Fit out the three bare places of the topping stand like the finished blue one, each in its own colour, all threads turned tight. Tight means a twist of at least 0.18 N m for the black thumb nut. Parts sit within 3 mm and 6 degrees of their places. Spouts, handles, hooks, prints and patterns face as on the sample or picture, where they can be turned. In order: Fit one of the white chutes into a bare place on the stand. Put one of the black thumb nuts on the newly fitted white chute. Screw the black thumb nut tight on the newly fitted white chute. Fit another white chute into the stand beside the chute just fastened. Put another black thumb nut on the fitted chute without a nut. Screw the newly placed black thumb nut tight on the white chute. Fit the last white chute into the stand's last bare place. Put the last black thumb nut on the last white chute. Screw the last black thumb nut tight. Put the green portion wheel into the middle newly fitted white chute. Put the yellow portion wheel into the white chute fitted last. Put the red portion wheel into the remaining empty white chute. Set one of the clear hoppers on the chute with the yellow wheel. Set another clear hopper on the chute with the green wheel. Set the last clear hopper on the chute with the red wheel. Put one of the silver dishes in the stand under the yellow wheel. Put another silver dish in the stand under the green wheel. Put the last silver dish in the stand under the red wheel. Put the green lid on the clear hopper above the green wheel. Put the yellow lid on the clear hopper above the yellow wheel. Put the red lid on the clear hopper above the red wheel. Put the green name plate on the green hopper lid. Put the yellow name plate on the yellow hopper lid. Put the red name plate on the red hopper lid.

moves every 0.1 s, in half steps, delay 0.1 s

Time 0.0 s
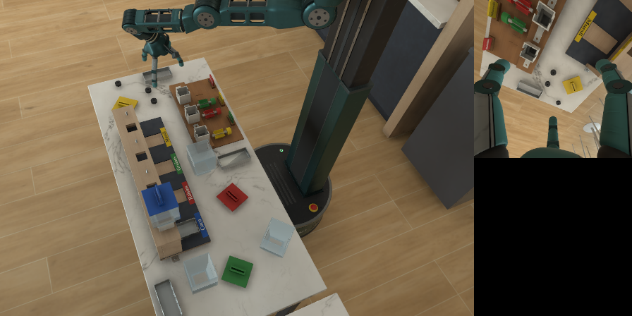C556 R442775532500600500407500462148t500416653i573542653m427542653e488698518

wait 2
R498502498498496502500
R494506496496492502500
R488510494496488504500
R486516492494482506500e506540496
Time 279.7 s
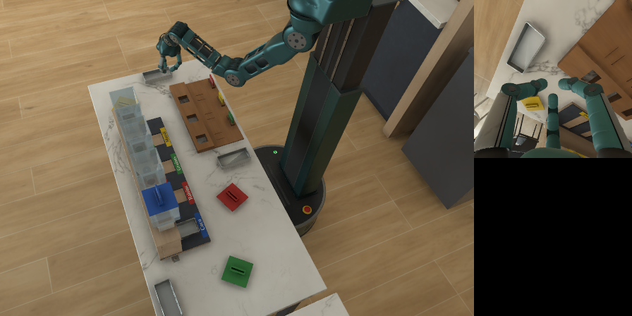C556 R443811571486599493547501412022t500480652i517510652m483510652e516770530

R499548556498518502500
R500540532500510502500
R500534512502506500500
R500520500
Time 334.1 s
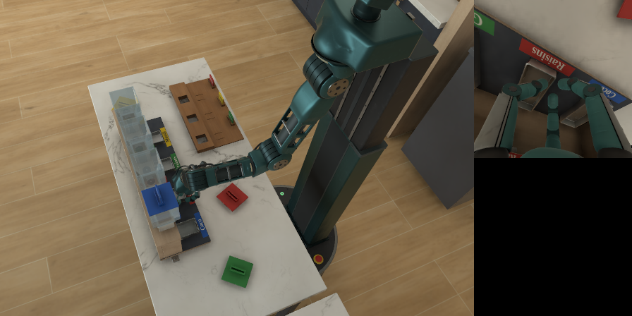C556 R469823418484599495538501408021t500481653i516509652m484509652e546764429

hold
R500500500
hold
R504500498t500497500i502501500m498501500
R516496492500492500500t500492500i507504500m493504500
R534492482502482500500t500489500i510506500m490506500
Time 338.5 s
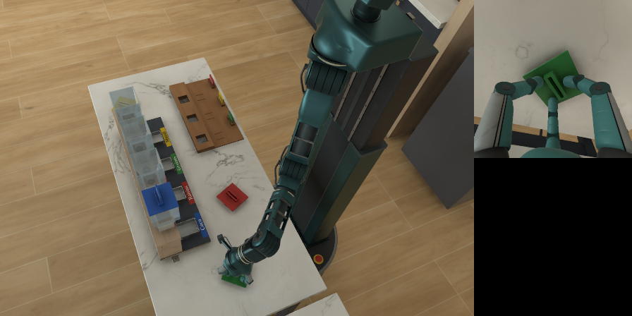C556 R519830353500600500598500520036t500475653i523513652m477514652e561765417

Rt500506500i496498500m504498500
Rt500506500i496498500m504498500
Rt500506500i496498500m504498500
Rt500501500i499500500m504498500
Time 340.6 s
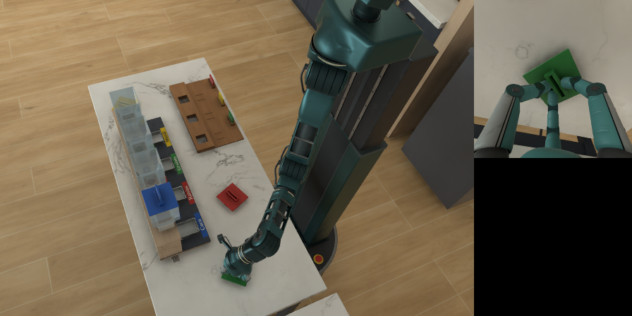C556 R519827353499600500598500520015t500488651i521512653m490506651e562765418

R478416528490498508500t500504498
R468408538488498510500
R464408542488498510500
R462408544490498510500
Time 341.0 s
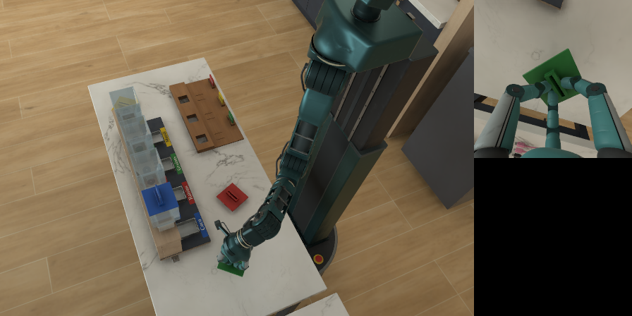C556 R513809359494599492597508521015t500488651i521512653m490506651e563767426

R460408542492498512500
R460408542492498512500
R462408542494498512500
R460408544496498512500
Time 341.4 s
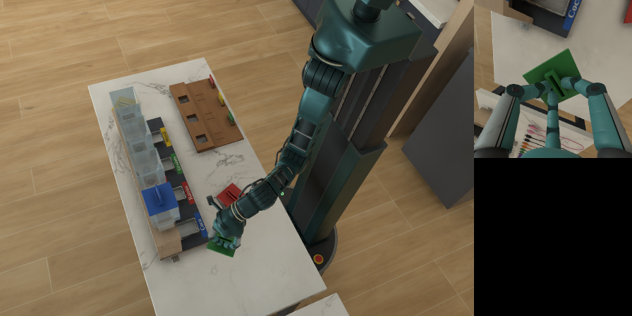C556 R504787369485598484596519522015t500488651i521512653m490506651e563767428

R460408544498498510500
R458408544498498510500
R458410544500498510500
R458412546502502510500m509495495
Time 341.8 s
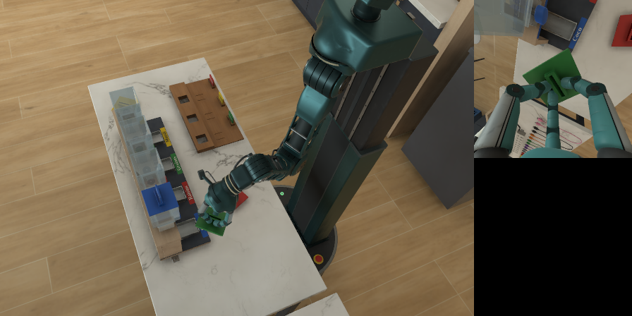C556 R496770377478596482594525523015t500488651i521512653m490506651e555766424

R456412548502506508500
R452416550500514504500
R447424553498522502500
R439434561498526502500
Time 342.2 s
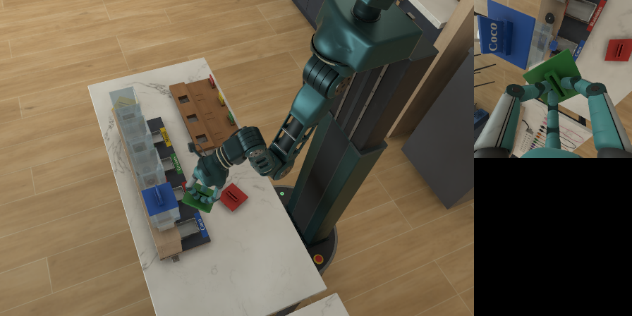C556 R484750389472595484594530514015t500488651i521512653m490506651e540760417

R435446567500528502500
R431462571502530500500
R429472575500530500500
R425480577500528500500
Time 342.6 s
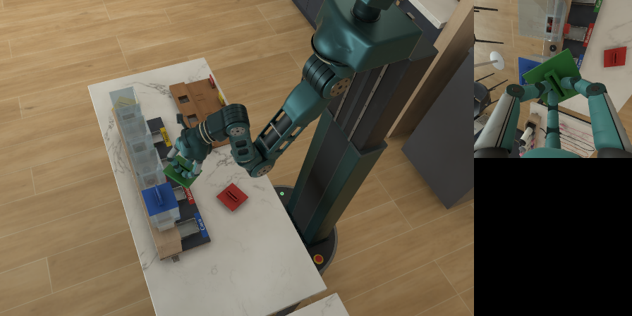C556 R472741402469595489595530496015t500488651i521512653m490506651e526753418

R425488577500528500500
R425494577500530498500
R423498577500530498500
R423500579500530496500
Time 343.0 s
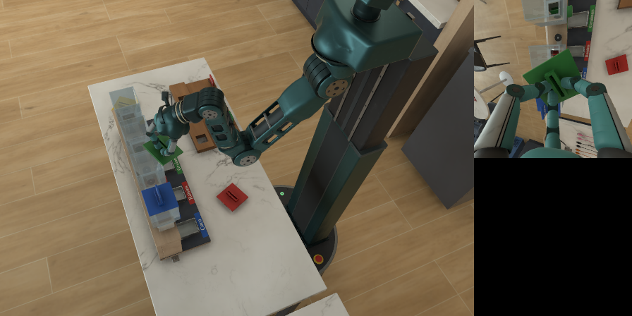C556 R455739419470595495593529476015t500488651i521512653m490506651e516748425

R425502577500530496500
R425504577498530494500
R425508575498528490500
R429518567498526478500
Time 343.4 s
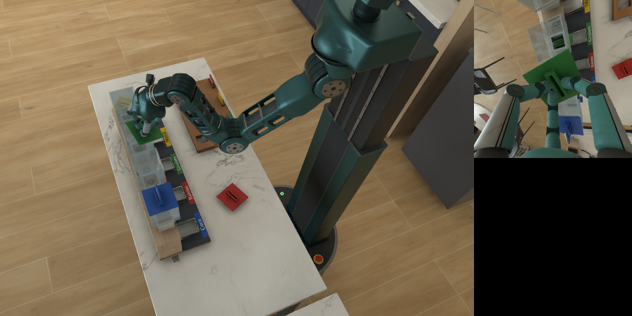C556 R439740436474597501587523456015t500488651i521512653m490506651e507740433

R439530555498524466500
R462538538498520466500
R480542518498516474500m510495495
R494534502500508486500m510495495
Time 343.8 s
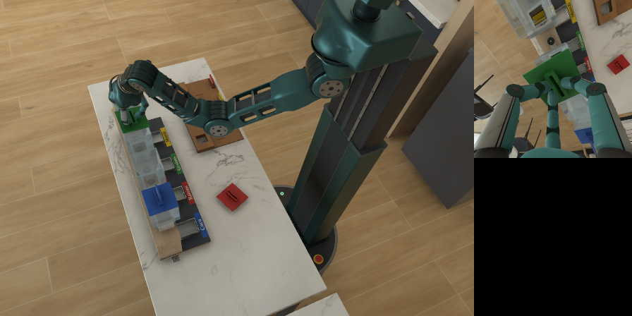C556 R429748447499600501581501441015t500488651i521512653m490506651e498729437

R500522498m510495495
Rm509495495
R500504498500500502500
R500500500
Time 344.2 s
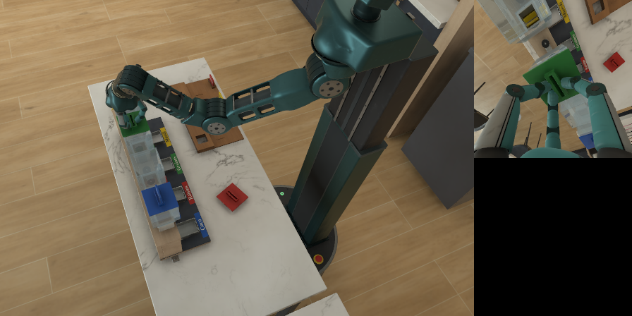C556 R429751447501600502580500440015t500488650i521512653m490506652e498729437

Rt500503498
hold
R502504500500500498500
R502510500500500496500m510496495
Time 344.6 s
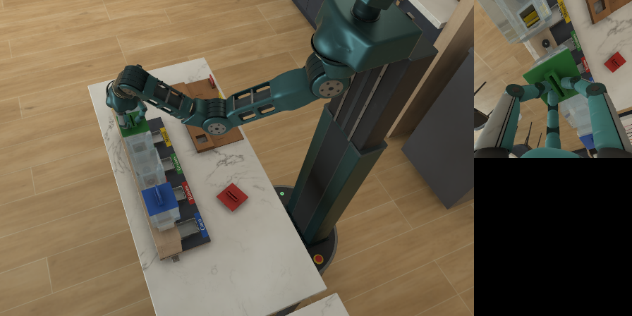C556 R429751447500600502580501440015t500488650i521512653m490506652e498729437

R500512500m510496495
R500510500500500498500m510496495
R502506500m510496495
R502502500t500503499m510496495
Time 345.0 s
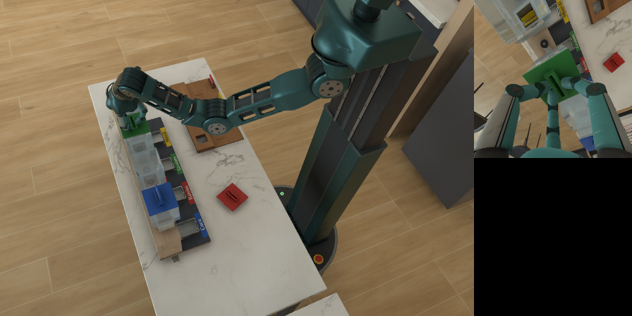C556 R429754447503600502580499440015t500488650i521512653m490506652e498730437

R500500500m510496495
Rm510496495
R500500500m510496494
Rm510496494
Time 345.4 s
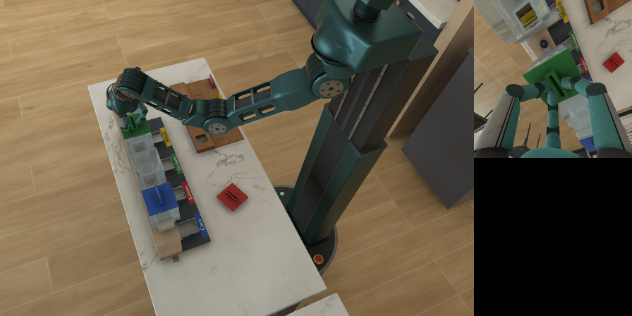C556 R429754447503600502580499440015t500488651i521512653m490506652e498730437

R500500500500500498500m510496494
R500502502m509496495
R502502502500498498500m509496495
R502506502m509496495
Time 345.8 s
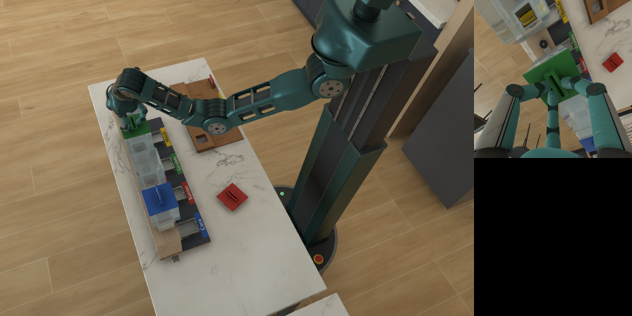C556 R429754447504600502580498440015t500488650i521512653m490506651e498730437

R500508500m509496495
R500512500m509496495
R500512498m510496495
Rm510496495
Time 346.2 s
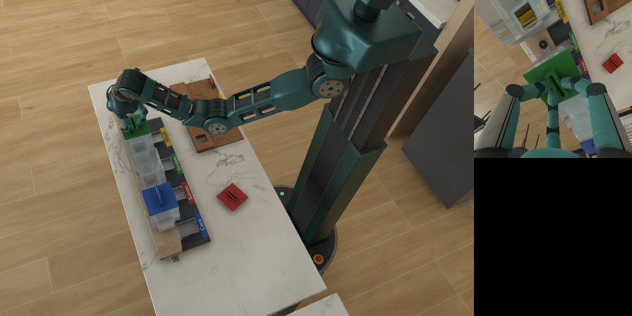C556 R429756447504600502580498441015t500488650i521512653m490506651e499730437

R500502500m509496495
Rm510496495
Rm510496495
Rt500502499i490494496m507497496
Rt500501500i496498499m503499499
Rt500499500i501500500m499500500
Ri501501500m499501500
Rt500498500i501501500m498501500
Rt500497500i501501500m498501500
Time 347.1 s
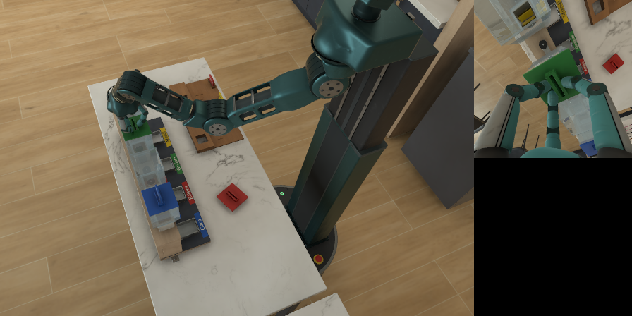C556 R429757447504600502580498441019t500486651i523513653m488507652e499730437

Rt500492500i504503499m493504500
Rt500487501i509505499m485509500
Rt500488501m483510500
Rt500492501i503502500m484509500
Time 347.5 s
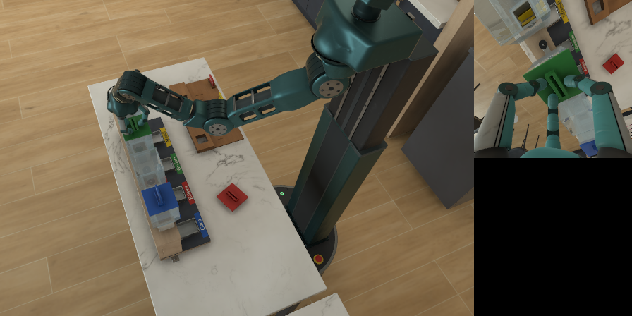C556 R429757447504600502580498441044t500474651i530518652m475514651e499731437

Rt500495501i498499500m489506500
Ri496498500m499501501
Ri496498500
Rt500499501i497498500m502499501
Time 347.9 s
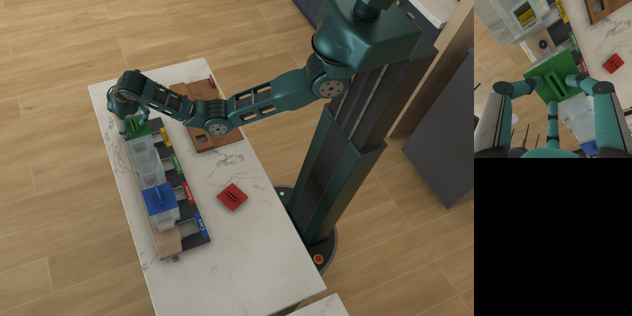C556 R429756447504600502581498441047t500471652i527515652m470517652e499730437

Rm503498500
R500500500m504498500
R500492500
R500482500t500502499i497499499
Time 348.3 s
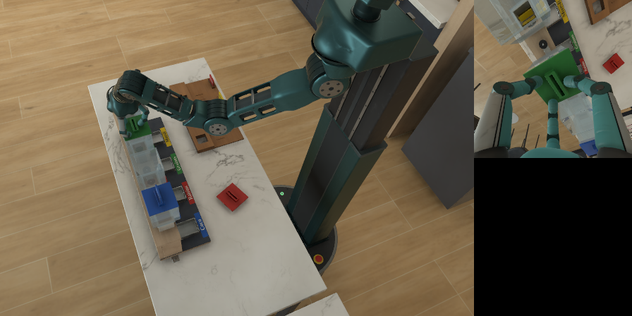C556 R429755447504600502580498441043t500471653i525515652m474515652e499730437

R500476500t500500499i500500501
R500478500t500499500
R500486500t500499501i501501501
hold
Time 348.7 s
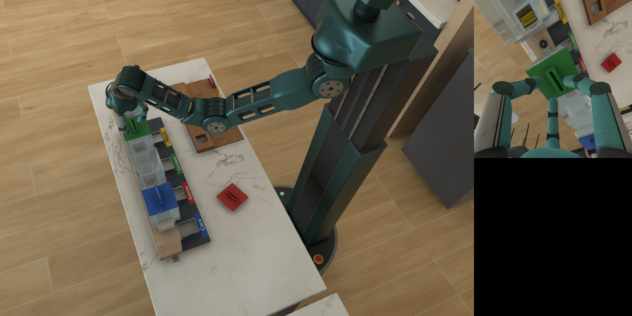C556 R429752447504600502580498441043t500470652i525515653m474515652e497728437

hold
R500500500
R500496500
R504482500
R508466500
R522468498
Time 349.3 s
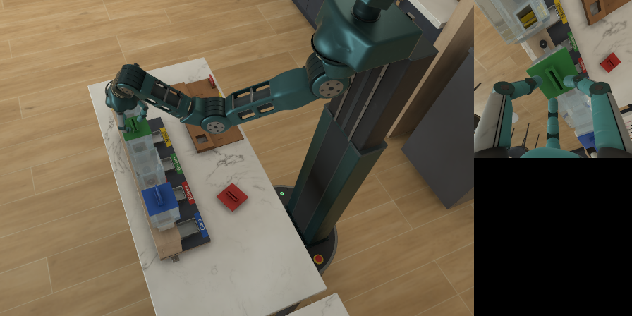C556 R430748447504600502580498441042t500471653i525515653m474515652e497727437

R538482496
R562504497500500500500
R582524495
R592544495500500500500
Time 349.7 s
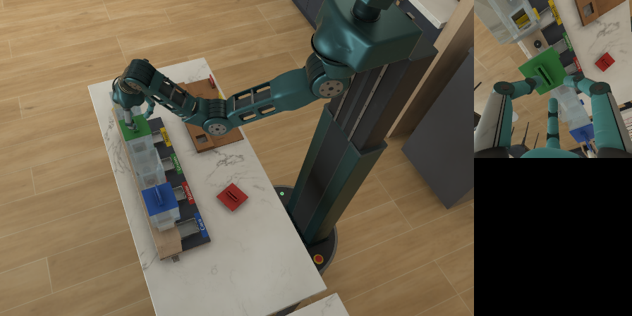C556 R440747447503600502580498441042t500471653i525515653m474515652e503736436

R592556495500500500500
R582566495500500500500
R568572495
R560582497498500500500
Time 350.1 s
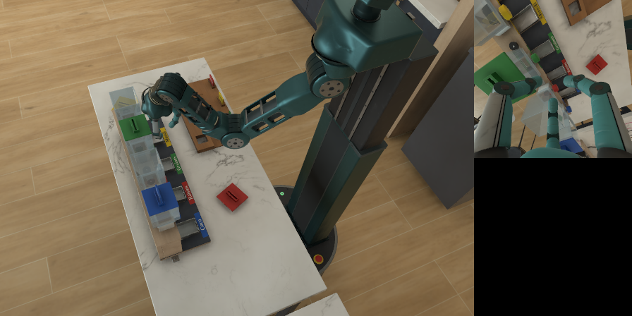C556 R458759445502600502580499441042t500471653i525515653m474515652e518751436

R558592499
R556596499
R554594497500500502500
R554592497
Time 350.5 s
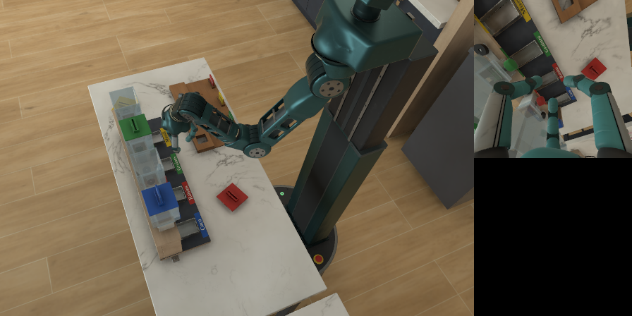C556 R470779445502600501580499441042t500471653i525515653m474515652e538762437

R550586496
R538568498
R526548498
R512524498
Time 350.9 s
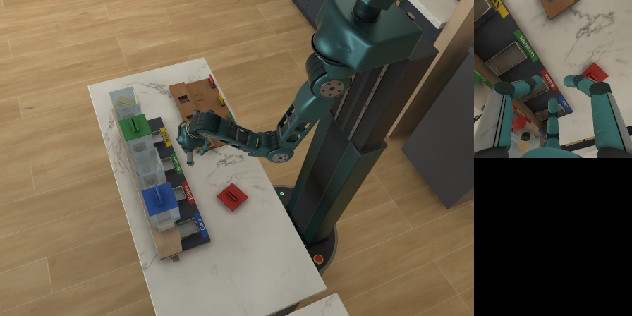C556 R480796444501600501580500441042t500471653i525515653m474515652e553767437

R504508500
hold
hold
hold
B500500505
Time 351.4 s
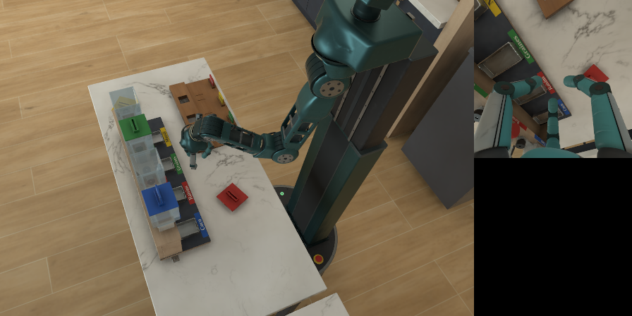C556 R481797444501600501580500441042t500471653i525515653m474515652e554767437

B500500514
B500500525
R500500498500498500500 B500500535
B500500544
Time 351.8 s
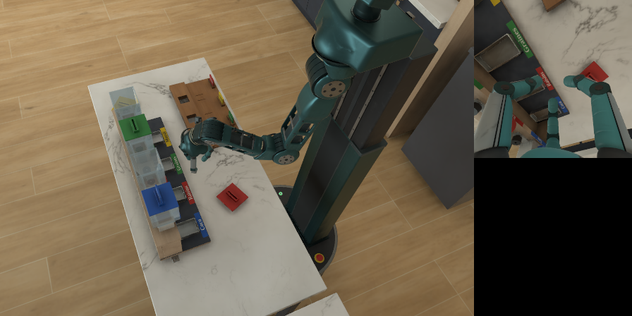C556 R481797437501600501584500446042t500471653i525515653m474515652e555767435

R500500498 B500500553
B500500561
R500500498 B500500567
B500500572
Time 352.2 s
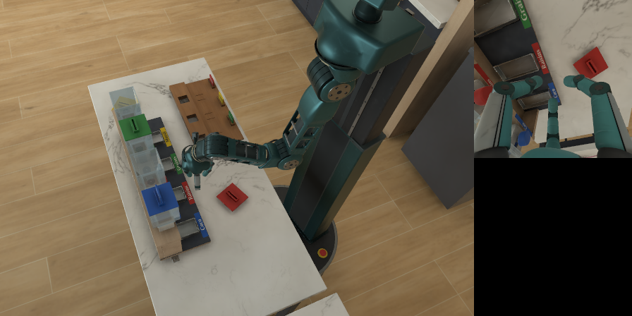C556 R485797416501600501593500465042t500471653i525515653m474515652e557767430

B500500577
B500500581
B500500582
B500500582
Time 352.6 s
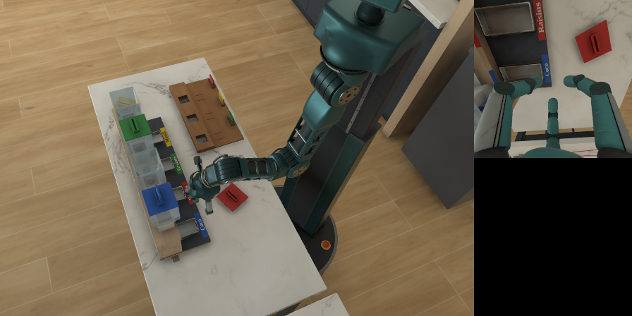C556 R495797392500600501599500488042t500471653i525515653m474515652e562767423

B500500582
B500500580
B500500576
B500500572
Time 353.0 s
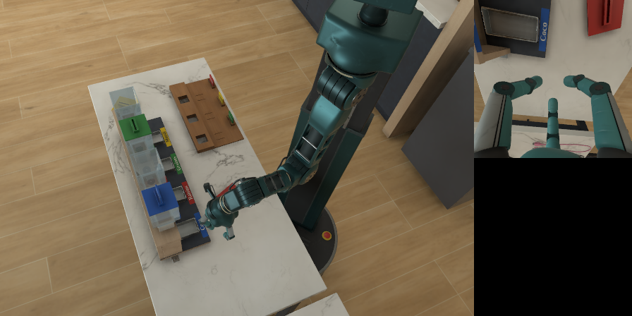C556 R510797372500600501599500511042t500471653i525515653m474515652e568767417

B500500566
B500500559
B500500550
B500500543
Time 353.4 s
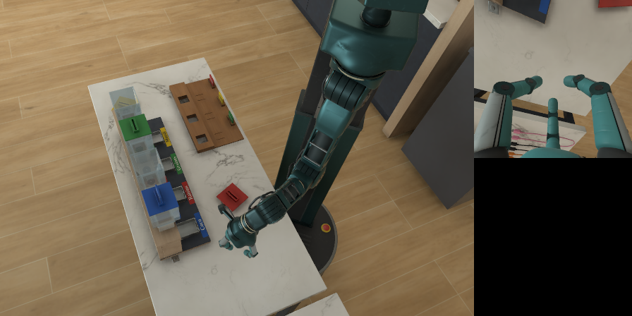C556 R522797361500600501597500526042t500471653i525515653m474515652e574767414

B500500533
B500500523
R498500502 B500500512
B498500504
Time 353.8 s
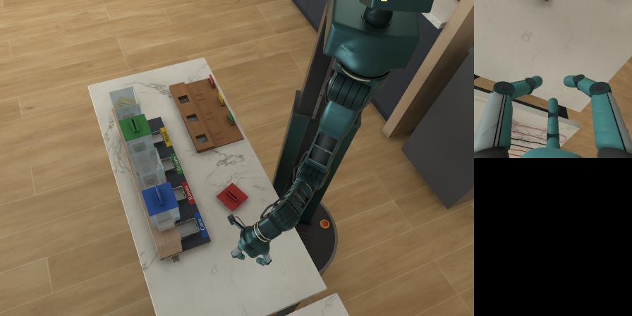C556 R529797356500600501594500533042t500471653i525515653m474515652e576767413

B492500500
B483500499
B473500499
B463500500
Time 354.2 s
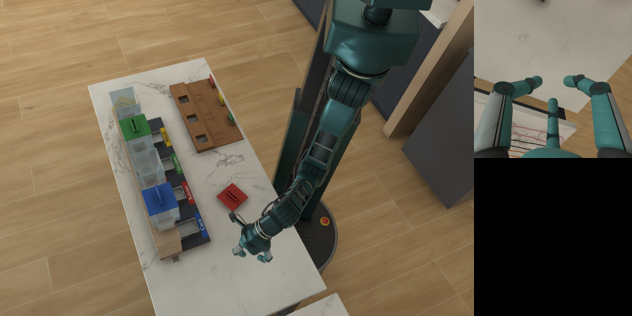C556 R530798362500600502594499533042t500471653i525515653m474515652e578767420

B455500500
B448500500
R500498502 B442500500
B437500500
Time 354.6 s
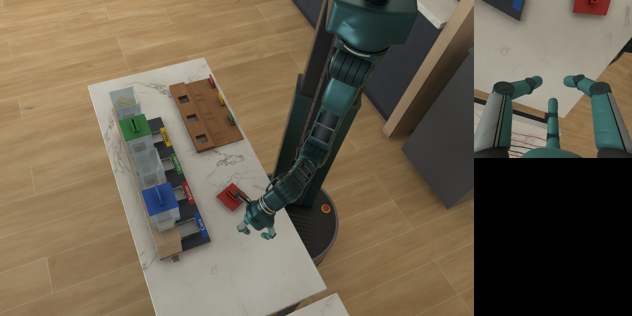C556 R534797384500600501594500533042t500471653i525515653m474515652e582767441

B433500500
B430500500
B429500500
B430500500
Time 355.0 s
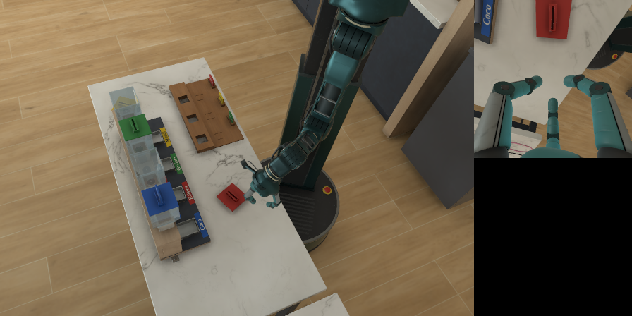C556 R540797413500600501594500533042t500471653i525515653m474515652e587767469

B432500500
B435500500
B439500500
B445500501
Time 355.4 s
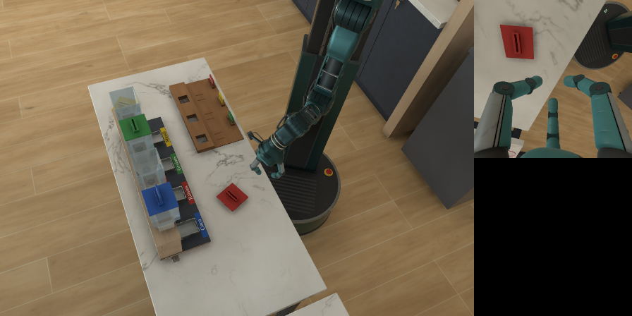C556 R545797441500600501594500533042t500471653i525515653m474515652e593767497

B453500501
B461500500
B470500500
B479500500
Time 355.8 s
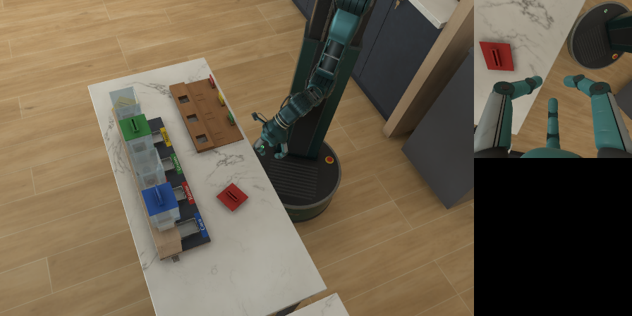C556 R549797458500600501594500533042t500471653i525515653m474515652e596767514

B489500500
B497500498
B500500491
B500500481
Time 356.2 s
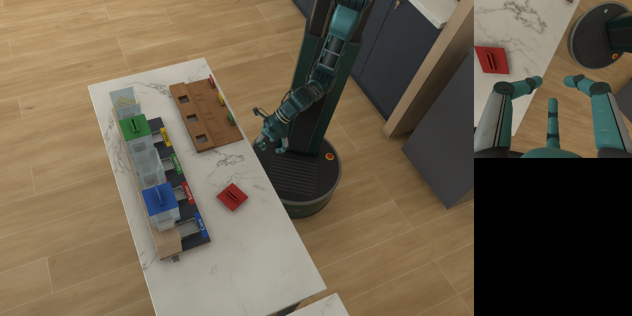C556 R548797461500600501595500532042t500471653i525515653m474515652e597767517

B500500470
R498498504498502500500 B500500460
B500500451
B500500444
